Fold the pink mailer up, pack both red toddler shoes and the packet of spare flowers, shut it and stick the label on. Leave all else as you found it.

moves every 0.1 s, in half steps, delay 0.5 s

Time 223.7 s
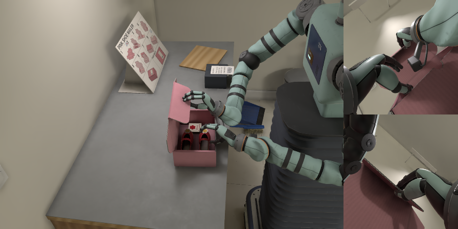C540 R495680482400500503500400500002t513535603i518548605m504551607e566679546 L513705459425556536550583476050t513492605i517429606m504429605e621702403

R558476506500498469500t500499500m500502500 Lt500496500i500505500m500505500
R565478532500500478500t500498500i500502500m500503500 Lt500496500i500505500m500505500
R566478556497500483500t500497500i500502500m500503500e530504565 L502490498t500496500i500505500
R542484564490498480500t500493500i500505499m500506499e527496567 L506462481503498496500t500496500
R514492562482496476500t500487501i500511500m500510499e526490562 L508436459506498491500t500493499i500506499m500502500
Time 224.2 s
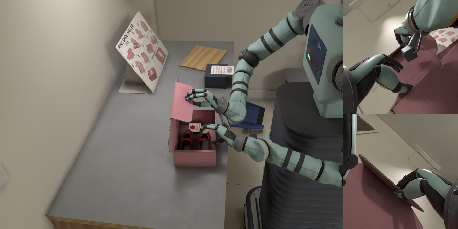C540 R499678482401512503488401500002t513535603i518549606m504550607e567678550 L513705459426556536551583476047t513491605i517431606m504432605e621702403

R500496559481494474500t500487501i500510500m500508499e526486562 L502444439512498480500t500498500i500501500m500501500
R499496557479494473500t500490501i500506500e526482562 L496460430518498473500
R501496555479494473500t500494500m499501499e526476560 L494466427520496469500
R501494555479494473500e526472560 L494466429520494469500m500499500
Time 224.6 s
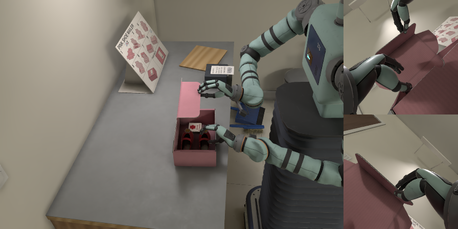C540 R514674490405533500467406502008t513532603i518552606m504554607e573679565 L513703458426556536551583476036t513486605i517437606m504438605e621702401

R499498553477496475500t500498500e526474552 L488470447522492472500
R496502548476498479500e524476544 L481474463522490474500
R491506545474500478500 L475476471522488474500
R489508543474500478500 L473478474522486474500
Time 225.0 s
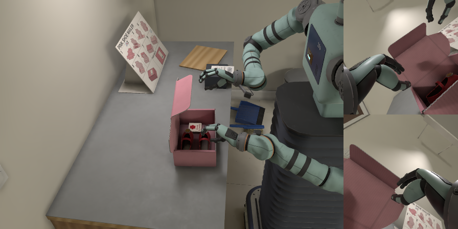C540 R514674501413549491450414513029t513520604i518561606m504562606e577676576 L513694446434563540562577484031t513482605i517440605m504439605e619698389

R490506541474500478500 L472480476522484474500
R492506539474502476500 L472480476524484474500
R492508539474502478500e518464532 L472478476522486474500
R492508541474500478500e520458535 L470480476522486474500
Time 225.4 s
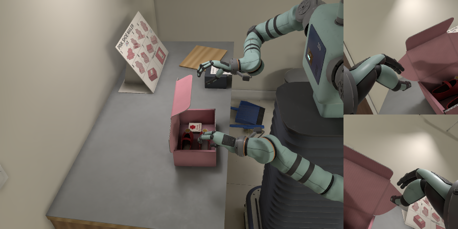C540 R514675512424562478434428524032t513517604i518561605m503562605e583670588 L510688434446569548579562499032t513483605i517439606m504438605e614693379

R492508541474500478500e520460533 L460486478525486477500
R488508540474500478500e517464526 L446496483526488481500
R468508536471502482500e507474514 L431506486528488483500
R449510530470506488500e496490501 L424512493529490486500
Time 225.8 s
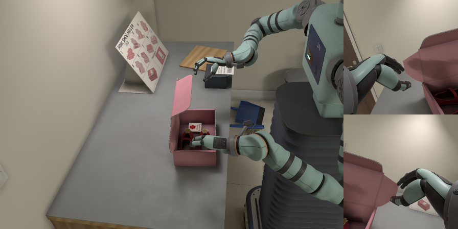C540 R512678521436568464423448538032t513517604i518561605m503562605e588665596 L504684429455570556589543518032t513483605i517439606m504438605e606693380

R436512526469508490500 L437512508525492489500
R431512521469508492500 L457508520518494493500
R444510503475508495500 L480502516509496498500
R464506487484506497500
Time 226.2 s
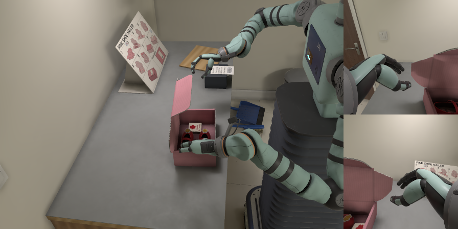C540 R509680529448569450417470546032t513517604i518561605m503562605e593656603 L494681424462566565592521533032t513483605i517439606m504438605e595692381

R482500486492504500500 L504496501
hold
hold
hold
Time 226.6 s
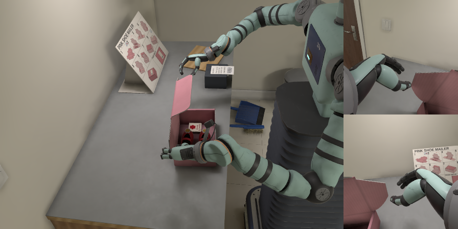C540 R495683535451559436417490555032t513517604i518561605m503562605e590656601 L480684426464556574591505541032t513483605i517439606m504438605e584691387

hold
Re506524491
Re517554477
R502498498e521572466
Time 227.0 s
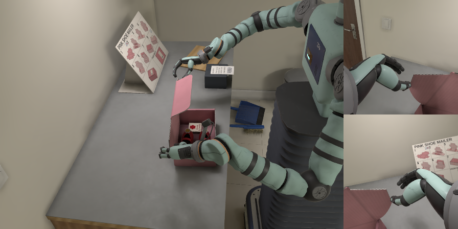C540 R490684533449555433419496558032t513517604i518561605m503562605e587659598 L480684427463555575591504541032t513483605i517439606m504438605e583691388

Re523574456
R502498498500500500500e523574448
Re520570441
R502500500e512546460
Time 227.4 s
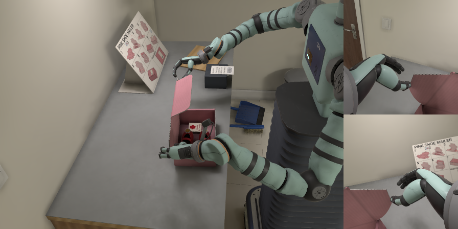C540 R490684533449555433419496558032t513517604i518561605m503562605e588665596 L479684427463555575591504541032t513483605i517439606m504438605e583691388

Re503516484
R502496500
hold
hold
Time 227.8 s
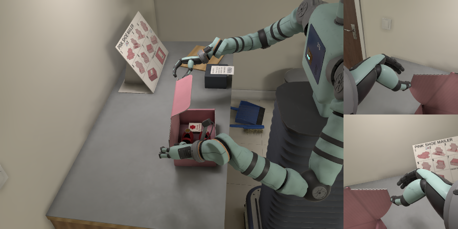C540 R490684533450555433418496558032t513517604i518561605m503562605e593680585 L480684427463555575591504541032t513483605i517439606m504438605e583691388

R500496480t500504500i500496500m500496500 L505496515t500494500i500505500m500504500
R500496461t500505500i500495500m500495500 L505496534i500506500m500505500
R499498457 L504498542t500494500i500506500
R498498459t500504500i500495500m500495500 L506498540t500494500i500506500m500505500
R499496473t500504500i500495500m500495500 L505496526i500506500m500505500
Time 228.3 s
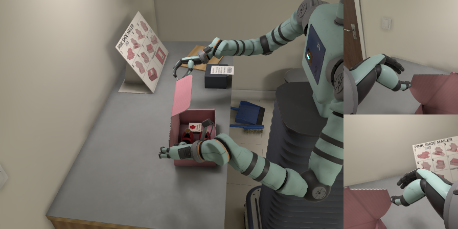C540 R490684533450555433419496558032t513517604i518561605m503562605e594682583 L480684427463555575591504541032t513483605i517439606m504438605e583691388

Ri500495500m500495500 Lt500495500i500506500m500505500
Rt500504500i500495500m500495500 Lt500495500i500506500m500505500
Rt500504500i500495500m500495500 Lt500495500i500506500m500505500
Rt500504500i500495500m500495500 Lt500494500i500507500m500505500
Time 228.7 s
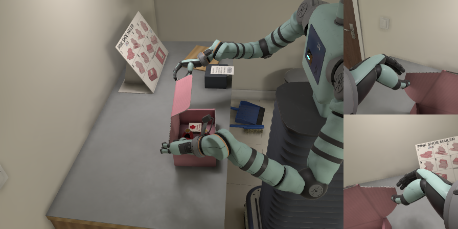C540 R489684526449555433419496558024t513521604i518557605m503558605e592685578 L480684433463556575591504542022t513478605i517444606m504442605e582693391

Rt500504500i500495500m500495500 Lt500494500i500506500m500505500
Rt500504500i500495500m500494500 Lm500505500
R506498499500502500500t500504500i500494500m500494500 L506498501500498500500t500499499i500503499m500505500
R520500494500512498500m500499499 L522500504500488498500t501492497i500506498m500501499
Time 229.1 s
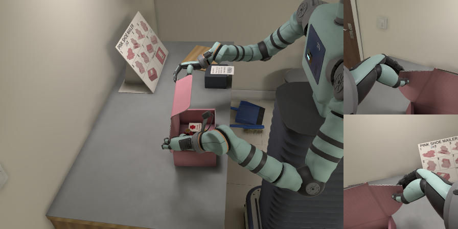C540 R489684523449555433419496558014t513525604i518551605m503552605e590686575 L480684436463555575591504542009t513472605i517451606m504448605e582693393

R535500487498524498500t500505498i499496498m501497498 L537500508500478498500t501486495i499509497m500502498
R543500478498530498500t501511496i499494496m501496497 L546500515500470498500t502481492i499512495m500505496
R543500470498532498500t502515494i499491495m501493496 L549500522500466498500t502482493i499513495m500507496e542530566
R538498463498534498500t503512495m500492496e516534413 L545498530500466498500t503484494e535522560
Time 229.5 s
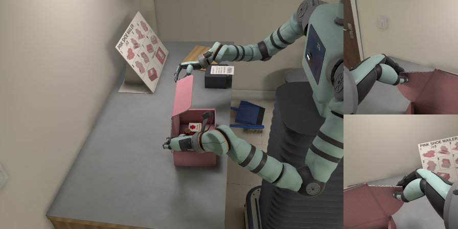C540 R489684523449555433419496558005t513529604i518546606m503547606e590686576 L480684436463555575591504541003t513470606i518455606m504452606e582693393

R534498454498534498500t503510496i499490496m500491496e505524417 L539498539502466498500i498513494e525516560
R525500448498534498500e494514419 L532498543502466498500m500505498e516510562
R517500446500534498500t502511496i498489495m500495498e492508411 L527498548501468496500i494514494m500502499e508504563
R507498446500534498500m500497499e489500404 L518498553501468496500m500500501e497500563
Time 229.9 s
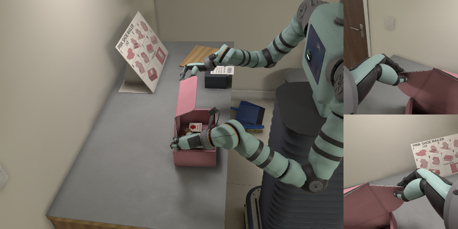C540 R495684521441555442428497570000t512532604i518543605m504547606e595693566 L487684437453556569584503555000t512466604i518456606m504452606e589698401

R500498449498532498500e481492414 L510496551498470498500e490496559
R499498465500518498500 L505496536498482500500e490496537
R499498484500504498500
hold
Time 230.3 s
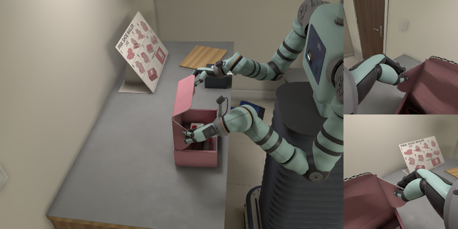C540 R502685513429556458449499586000t514533603i518544605m503543604e597699549 L495685443438556555567501575000t515467605i524456606m504457603e595702414

Rt498513495m500498499
R504500493 L505500505
R522508490498498500500e513506509 L520508502e512504480
R542518486498500500500e526512511 L535518499502506500500e529508467
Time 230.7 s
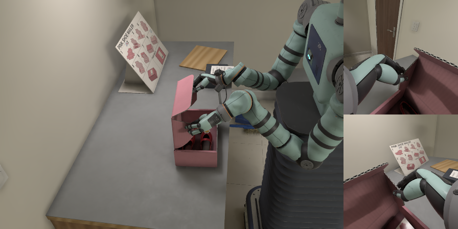C540 R502684505422557475469499595000t515532604i517546606m503543604e594698533 L497684451428557540549500587000t515466605i520452607m504456604e594702426

R548526485498498502500 L541526498502508500500e542508466
R545532489497498505500 L542532496504506503500e548506463
R540538494496496509500 L537538497506506509500e553504452
R535544497495494513500t498512496m501498499 L533542497507506514500e554502444
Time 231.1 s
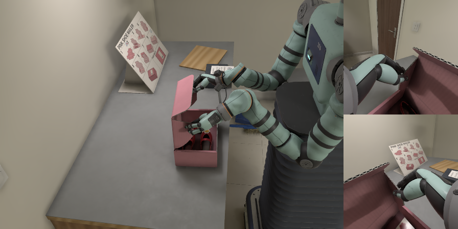C540 R503685505422557476470500595000t515532604i517546606m503544605e595698533 L498685451428557539548501588000t515466605i520452607m504455605e596702424

R531550500496494520500 L530548494509506516500t500484494i496519492e553496439
R526550501496494522500 L526548495511508518500
R516532499496494511500 L516530499508506512500
Lt501483493i495519492m500500499
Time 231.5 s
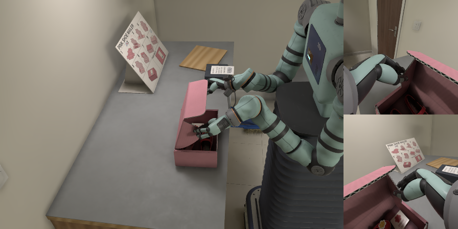C540 R512690503420555476471500596000t514532604i517547606m503544605e602701535 L506690450428555541550501587000t514467605i520452607m504456605e604704418

R500502498498498500500
hold
hold
Rt500510496i500490496m500498499 Lt503483494m500503499
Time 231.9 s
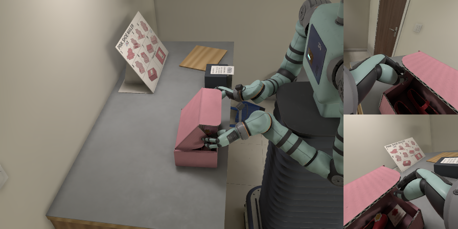C540 R518699503413542473469498595001t513532604i517546606m504544605e610702545 L512699448422543547552502585000t513467605i521453607m504456605e615703406

R502500498t500503499i500497499m500499500
R504500499t500499500i500501500m500501500
R509498498t500499500i499501500m500502500
R529494496t499498500i499501500m500502500
R547490501500496500500t500498500i499501499m500503500
R541488527500484500500t500494500i500505499m500507500e543498550
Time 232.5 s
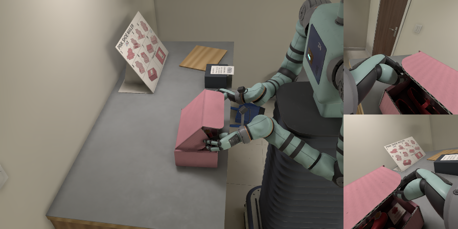C540 R519700503413540472468498595001t513532604i518546606m504544605e611703547 L513701448422541548553502585000t513467605i521453607m504455604e617703405

R526488552500470498500t500488500i500511498m500513500e544488584 Li496519491
R511482555503466495500t500484500i500517499m500514500e533480588
R504474550506468491500t499483499i500518500m500516501e517478575 Lt503481492i497515493m500501499
R496464538509472486500t499483498i500517501m500518501e497480555 Li499511495
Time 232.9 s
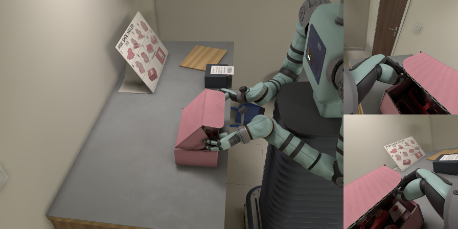C540 R522700503413541471468499595006t513530604i518550606m504546605e614703547 L512701448422541548553501585000t513467605i521454607m503456604e617703405

R490458520512474482500t499481499i500517500m500520500
R487456514512474480500t500484499i500517500m500521500
R487456514513472478500i500513498m500517499 Lt502482493
R485456511515472478500i500508499
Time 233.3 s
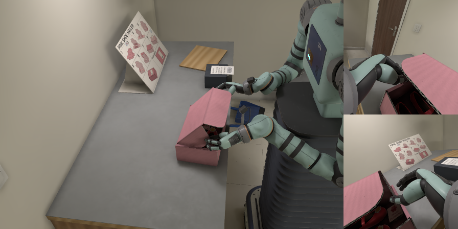C540 R528698510421543456451499587034t514512605i517559605m504557605e622701561 L513701449423541549554501584000t514470606i517459605m504458603e616703406

R485458503515474478500e428472524
R485456485516472481500e416470510
R484456470518472483500e409472494
R483456464518472483500
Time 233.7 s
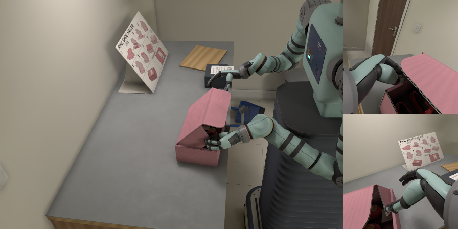C540 R527689517441558444432501573079t513492604i517584605m504582606e614695573 L513701449423541548553501585000t514468605i517457606m503457603e616703405

R483456464518472483500
R483456464518472483500e408446490
R484460460518474483500e412436492 Lt501482493
R483478442519476488500
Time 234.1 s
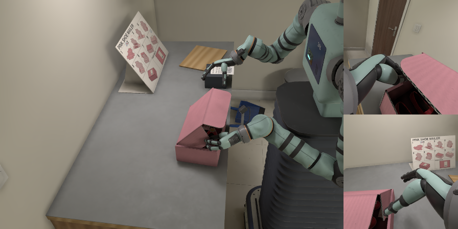C540 R524682516460571441419504559081t513490603i518589604m504589605e601690576 L513701449423541548553501585000t514468605i517457606m503457603e616703405

R481498421518476489500
R481510404518478489500
R480516398520480492500
R480520396520480494500
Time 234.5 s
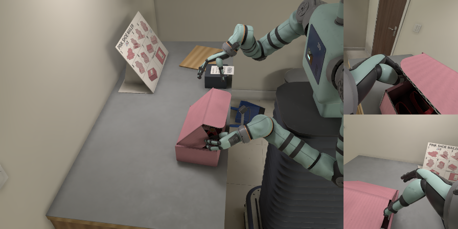C540 R520672508485583447409508540081t513490603i517589604m504590605e576678572 L512701449423541548553501585000t514468605i517457606m503457603e616703405

R483522403518482493500e467482412
R488532428513486497500e484490440
R494540458506492499500e490486480
R500526482e494490501
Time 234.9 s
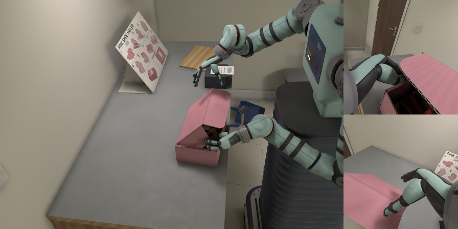C540 R516673490501591459404512525081t513490603i517589604m504590605e561670557 L512701449423541548553501585000t513468605i517457606m503457603e616703405

hold
R502498502498500500500
Lt500482493m500502499
R502498500
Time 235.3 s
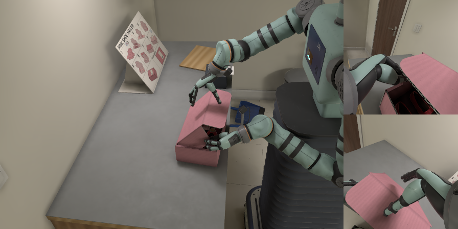C540 R513678473509595472402514515081t513490603i517589604m504590605e557666545 L512701448423541548553501585000t513468605i517457606m503457603e616703405

R504500501 Lt500487495i500510496m500501499
R511506504500508500500 Lt500495499i500503499m500501500
R517512508500516500500 L504498501t500501500i500499500m500499500
R519514508500520500500 L506496501t500501500i499499500m500498500
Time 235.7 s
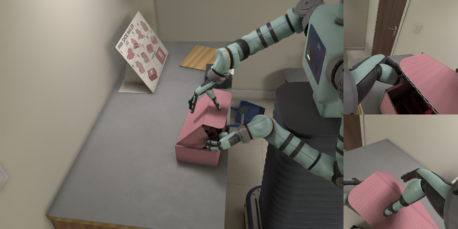C540 R512682471510596472402514514081t513490603i517589604m504590605e556665545 L512701448423541548553501585000t513468605i517457606m503457603e616703405

R519514508500518500500 L508496500t500502500i499498500m500497500
R513508505500510500500 L528492491t500502499i499498499m500497500
L545488479500504500500t500505499i499491500m500494501
L529488459500516500500t500509499i500487499m500488501e520476422
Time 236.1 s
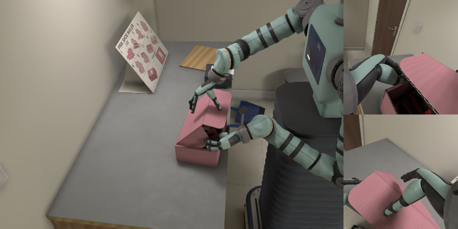C540 R513683471509595472402514516081t513490603i517589604m504590605e556666545 L512701448423541548553501585000t513468605i518457606m503457603e616703405

L501490443500528502500t500514500i501484500m500483502e490458380
L485490444498536502500t500516500i501483500m500481502
Rt499499500 L481492455496536499500t500518500i501483500m500482501
L478494469492536498500t500519500i501482500m500480500
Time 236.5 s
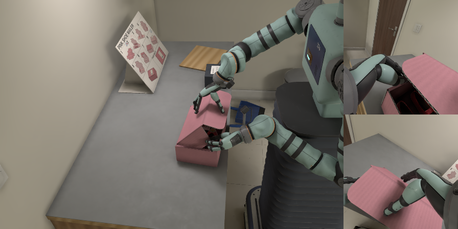C540 R516686473506595471405514528081t513490603i517589604m504590605e558668545 L517700447423541549554501584004t513471605i517454605m503454603e622702402

L475496483490536500500t500519500i500482500m500479500
Rt500501500 L474496487490534500500t500517499i500483499m500483500
L472496486490534500500t500511498
L473498484490536500500
